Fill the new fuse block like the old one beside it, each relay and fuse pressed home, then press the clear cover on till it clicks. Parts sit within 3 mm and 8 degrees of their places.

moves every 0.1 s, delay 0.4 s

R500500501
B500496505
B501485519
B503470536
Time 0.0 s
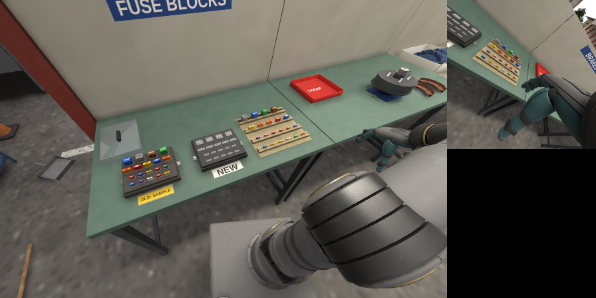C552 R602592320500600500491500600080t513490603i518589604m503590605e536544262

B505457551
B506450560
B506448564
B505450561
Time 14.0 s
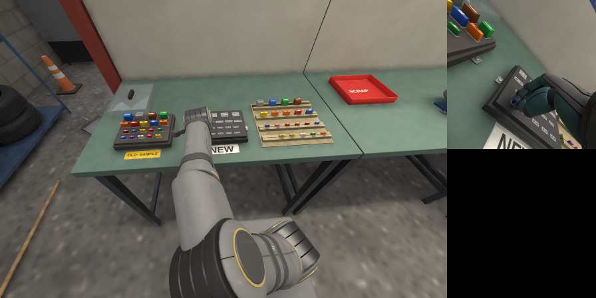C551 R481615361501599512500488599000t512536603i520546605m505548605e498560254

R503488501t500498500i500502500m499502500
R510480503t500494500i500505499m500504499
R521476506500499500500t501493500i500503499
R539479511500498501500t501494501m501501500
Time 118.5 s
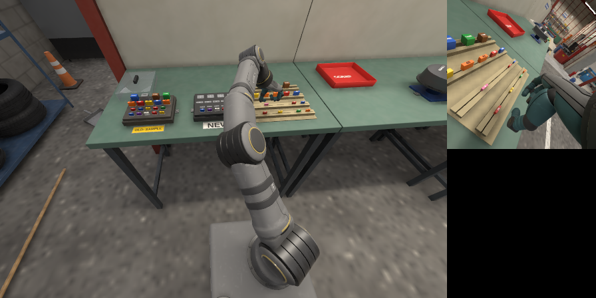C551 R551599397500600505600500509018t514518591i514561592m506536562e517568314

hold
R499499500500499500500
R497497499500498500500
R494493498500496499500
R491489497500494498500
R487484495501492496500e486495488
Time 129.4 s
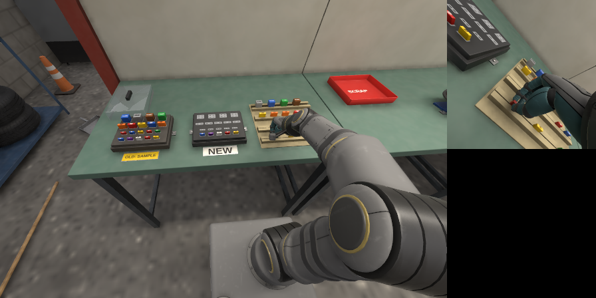C551 R547617367499599510490490599001t513532604i520546605m506546605e541545265

R447480505
R440489505
R437496505
R436499506
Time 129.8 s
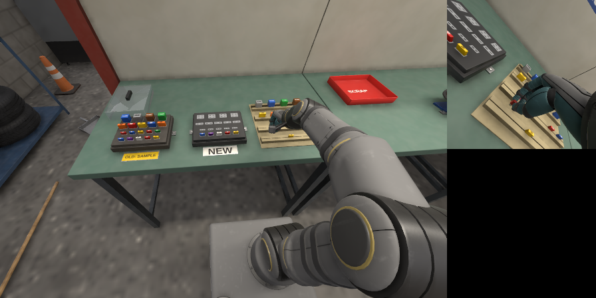C551 R544609368499599510490490599001t513533604i520547605m505546605e540545262

R436500506
R436500506
R436500505
R436500505
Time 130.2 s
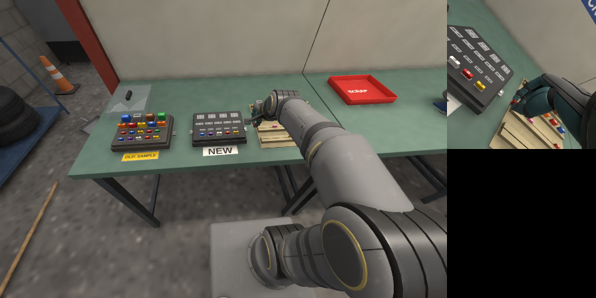C551 R522604369500599510490490599001t513533604i520547605m505546605e536545263

R437501505
R441502505
R450506505
R462510504
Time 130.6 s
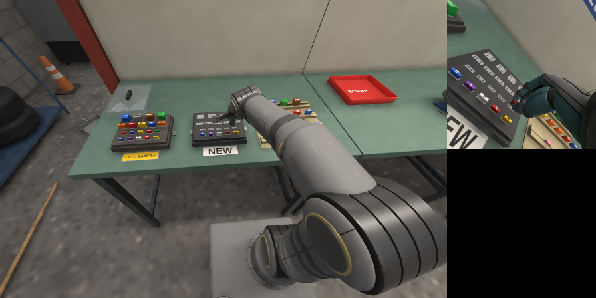C551 R501604370500599510490490599001t513533604i520547605m505546605e534544269

R477513502
R489513501
R497509501
hold
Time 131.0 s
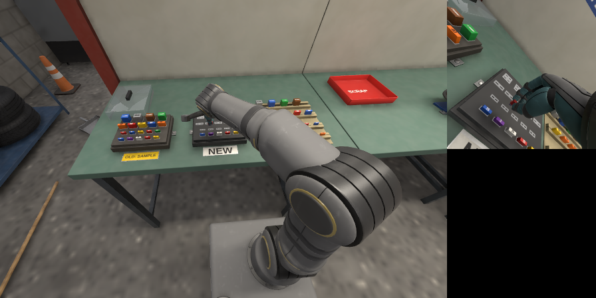C551 R481605372500599510490490599001t513533604i520547605m505546605e531545279

hold
hold
R501500500
hold
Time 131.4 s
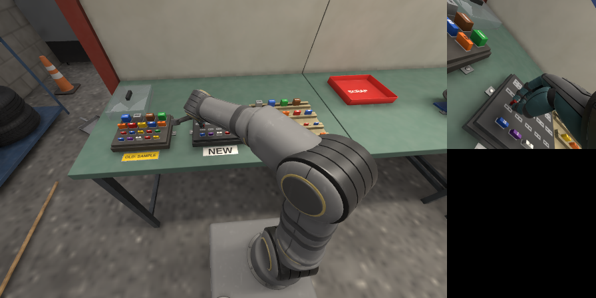C551 R477609372499599510490490599001t513533604i520547605m505546605e530546282

R501501500t501514495i498492497m500492496
R501502500501499499500
R500504500
R500506500501499499500t501515494
R500508500
R501508499
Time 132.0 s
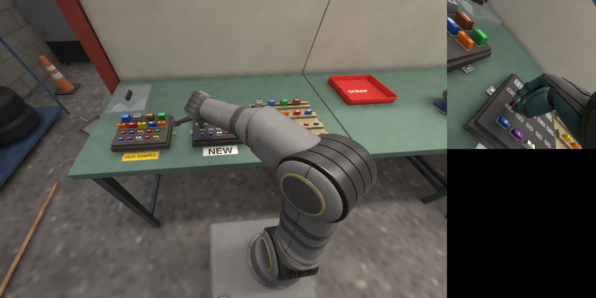C551 R477609372499599510490490599001t513533604i520546605m505546605e530546282

R501507499
hold
hold
hold
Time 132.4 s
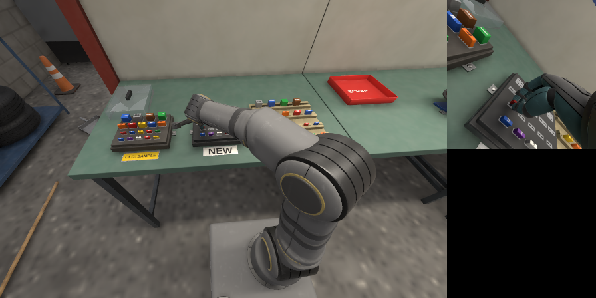C551 R477611372500599512489489599000t513533604i520546605m506546605e530546282

R501499501
R501495502
R501493502500501500500
R502492503500502500500
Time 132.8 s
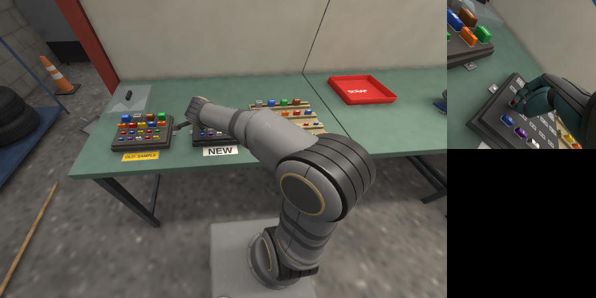C551 R477612372500599512489488599000t513533604i520546605m506546604e530546282

hold
R501497502
hold
hold
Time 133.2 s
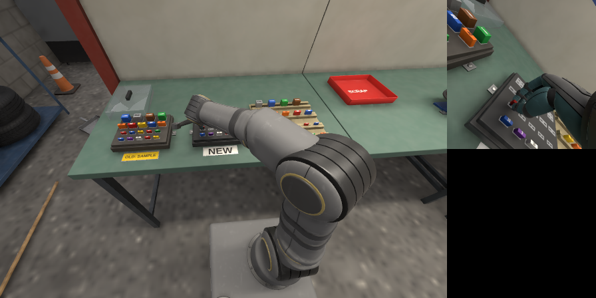C551 R477611372500599512489488599000t513533604i520546605m506546605e530546282

R500501499498500499500
R500503499496500499500
R500506499
R500507500
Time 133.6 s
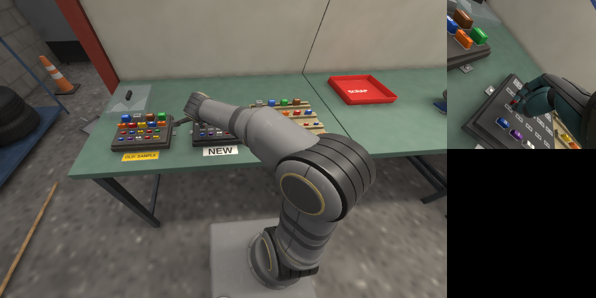C551 R477609372500599512491488599000t513533604i520546605m506546605e530546282

R501507500
R501507499
hold
R501505500
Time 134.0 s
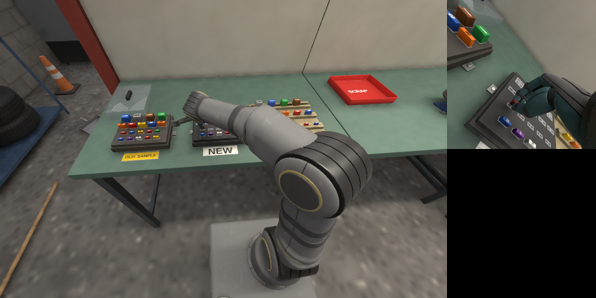C551 R477611372501600508490492599000t513533604i520546605m506546605e530546283

hold
hold
R501508500t503525488i497488495m498487494
R501512499t506536477i496482491m498481489
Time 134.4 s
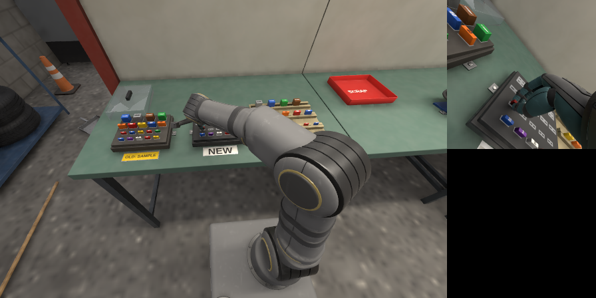C551 R477612372501600509490491599000t513533604i520546605m506546605e530546284

R502515499t506538475i496481490m497480488
R502517499t506538474
R502516499
hold
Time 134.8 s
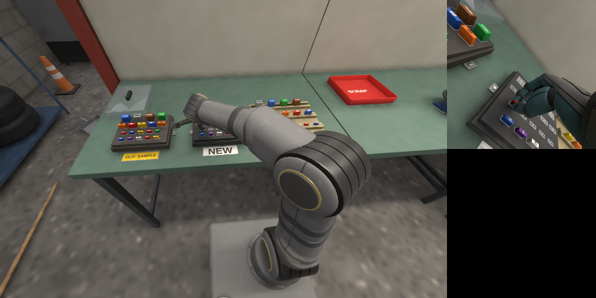C551 R477612372501600509490491599000t513533604i519545605m507545604e530546284

hold
hold
R502506499t503521490i498489495m499489494
R502501499t500499500i500499500m500499500
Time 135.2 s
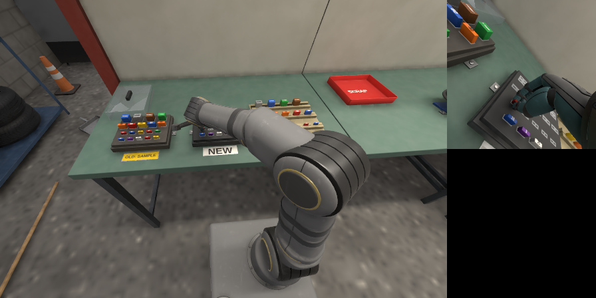C551 R477613372501600510490490599000t513535603i519546605m505546605e530546284

R502499499i500501500m500501500
R502498499t500498500i500501500
R502494499t500498500i500501500m500501500
R503488500t500497500i500501499m500501499
R509480501t500495500i500504499m500503499
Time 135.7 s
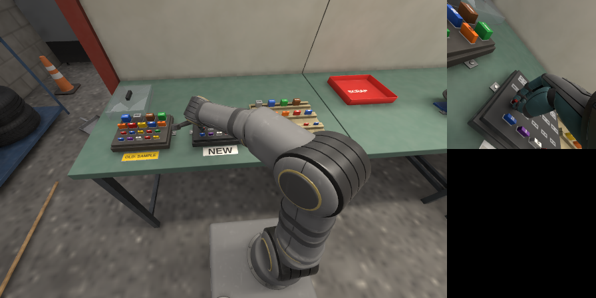C551 R477613371501600509490491599001t513534603i519548605m505548605e530546284

R519476502t500495500i500505499m500504499
R537480505t500496501i500503500m500503500
R553486507i500500501
R563493508
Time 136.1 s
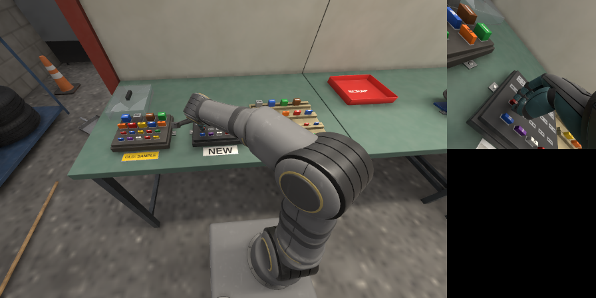C551 R478611371501600508490492599006t513531603i519550605m505550605e530546283

R567496508
R568499508501500501500
R568499508
R568500509
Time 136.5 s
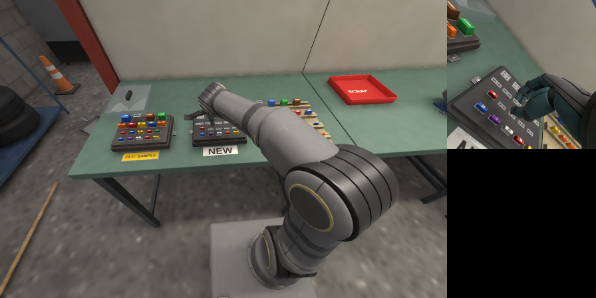C551 R490604373501600508490492599014t512527604i520553605m505553605e532545277

R568500509
R568500509
R568500508
R568500508
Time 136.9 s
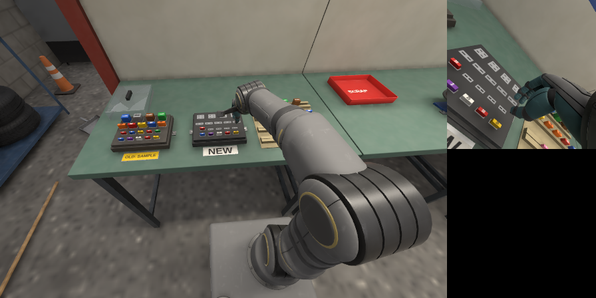C551 R515604376500600509491491599014t512526604i519552606m505553605e535544271

R568500508
R568500509501500500500
R568500508
R568500508
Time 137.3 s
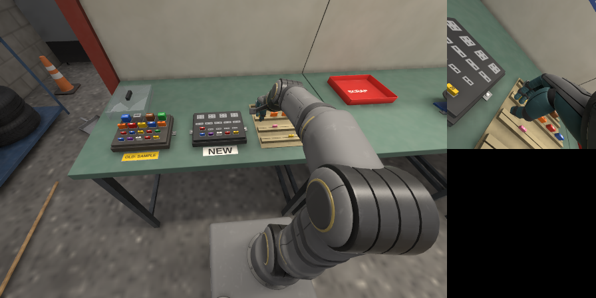C551 R538604379500600509491491599014t512526604i519552606m505553605e537544273

R568500508
R568501509501499500500
R567503508
R564511508
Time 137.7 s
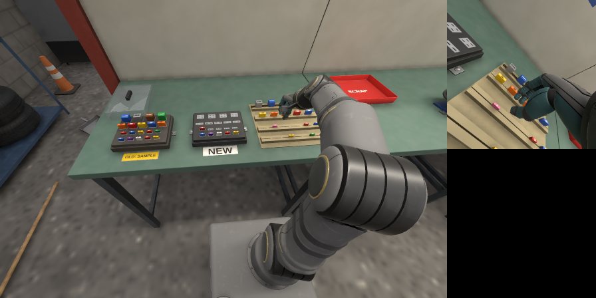C551 R561604382500600509491491599014t512526604i519552606m505553605e540545280

R559519507
R543527506
R527531503
R513529501
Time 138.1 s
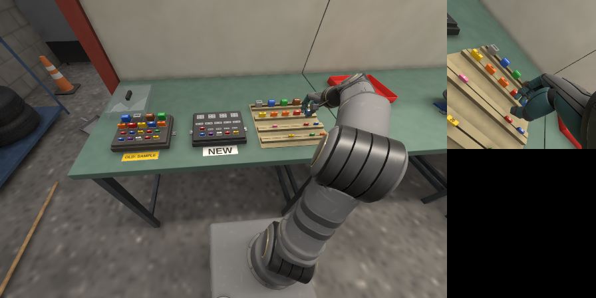C551 R581604385499599510490490599014t512526604i519552606m505553605e544547288

R505523501
R501513501
hold
hold
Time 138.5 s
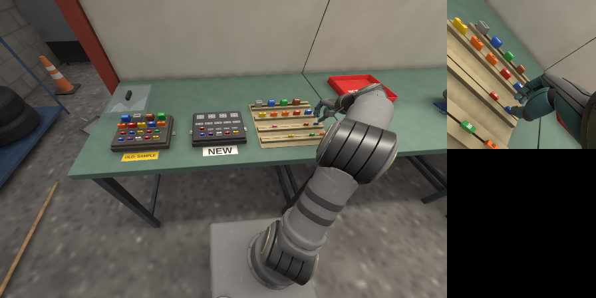C551 R595614387499599510490490599014t512526604i519552606m505553605e552553298

R500500500
hold
hold
Rt500505500i501494500m500496501
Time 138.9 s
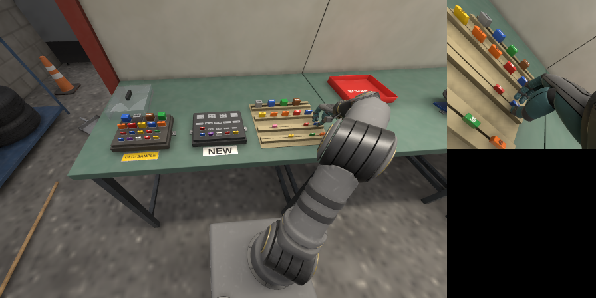C551 R595618387500599510490490599014t512526604i519552606m505553605e552553299

hold
Rt500505500i500494500m500495500
Rt500505500i500493500m500494500
Rt500505500m500494500
Rt501500500i500498499m500494500
Rt501505498i499496498m500499498
Rt501510496i498495498m500497497
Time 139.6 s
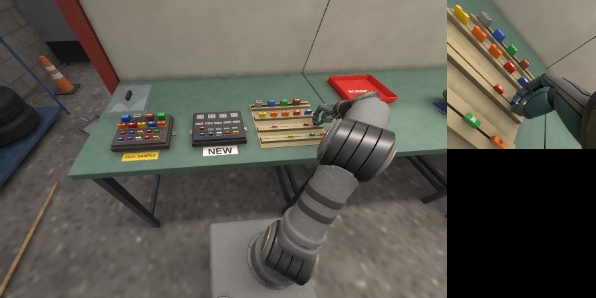C551 R595618387500599510490490599005t512530605i520547606m505549606e552553299

Rt501516494i498493498m499497497
Rm499495498
R500497500t502513495i498493497
R500491500
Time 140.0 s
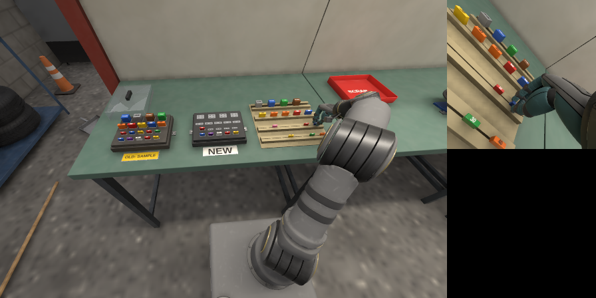C551 R595618387500599510490490599002t513530605i521544606m506546606e552553299

R498482500m500495497
R494472500
R481468498
R463469496
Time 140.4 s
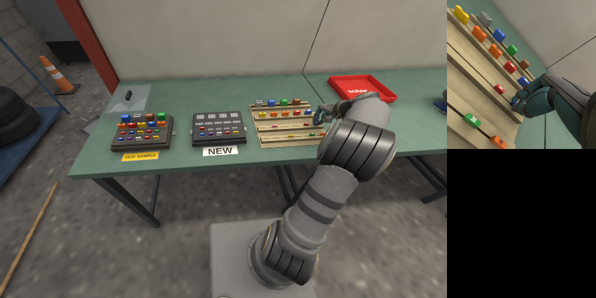C551 R595617387499599510490490599001t512532604i521544606m505546605e552553299

R447476494
R437486493
R433493493
R432498492
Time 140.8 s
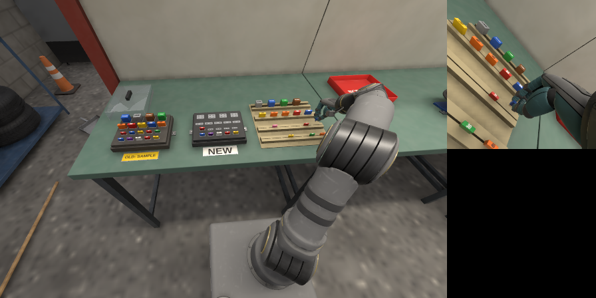C551 R592609386500599510490490599001t512532604i521544606m505546605e549550295

R432499492
R431500492
R431500493
R432500493
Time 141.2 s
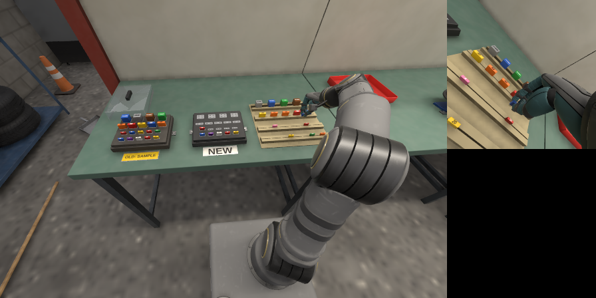C551 R574604384500599511490489599001t512532604i521544606m506546605e543547286

R432500493
R432500492
R432500492
R432500492
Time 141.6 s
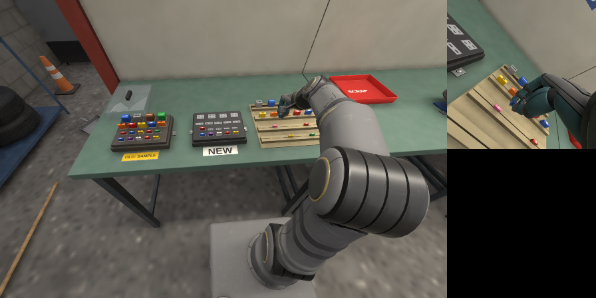C551 R548604381500599510490490599001t512532604i521544606m506546605e538545274

R432500493
R431499493
R432500493
R434501493
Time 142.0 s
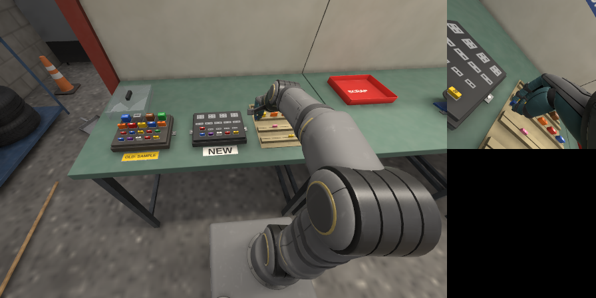C551 R525604378500599510490490599001t512532604i521544606m506546605e535544271

R441503494
R452508495
R467511497
R482514498500500501500
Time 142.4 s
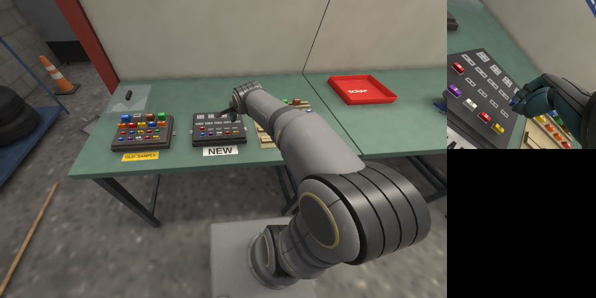C551 R502604375500599510490490599001t512532604i521544606m506546605e533545273

R493512500
hold
hold
R501501500
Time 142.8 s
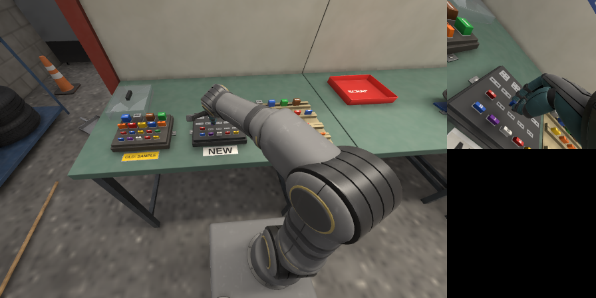C551 R486607373500599510490490599001t512532604i521544606m506546605e532545278

hold
hold
R501500501500508500500
R501500501501514501500
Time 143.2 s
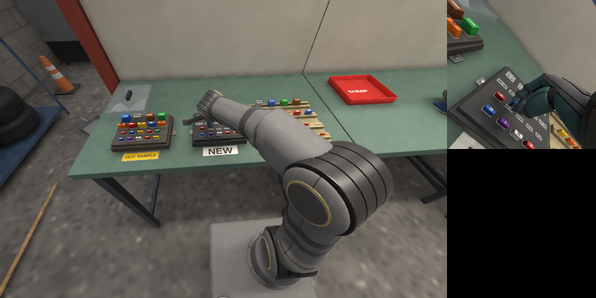C551 R485609373499599510490490599001t512532604i521544606m506546605e532545278

R501500501501513501500
hold
R501499501500503500500
hold
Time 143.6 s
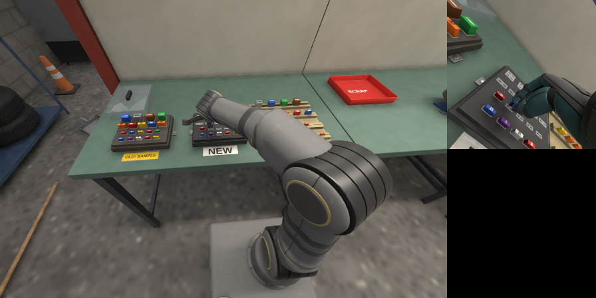C551 R485609373500599510497490599001t512532604i521544606m506546605e531545279

hold
hold
R501501500t503516494i497491497m499493497
R501503499501499500500
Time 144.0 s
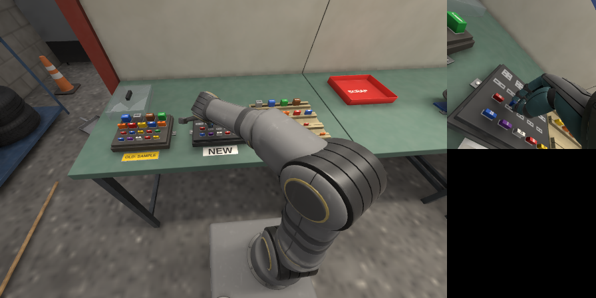C551 R485609373500599511503489599001t512532604i521544606m506546605e531545280

R501506499
R500507500i498490496
R500508500
R501507500
R501506499
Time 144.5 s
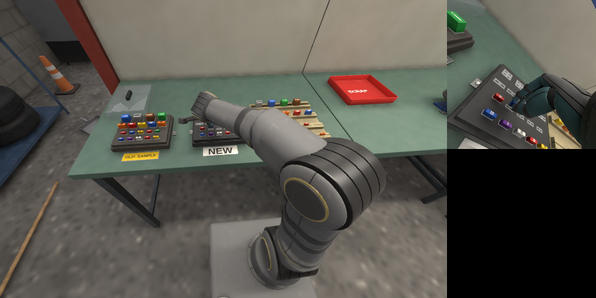C551 R485610373500599511503489599001t512532604i520545606m505546605e531545280

hold
R501505500
hold
hold
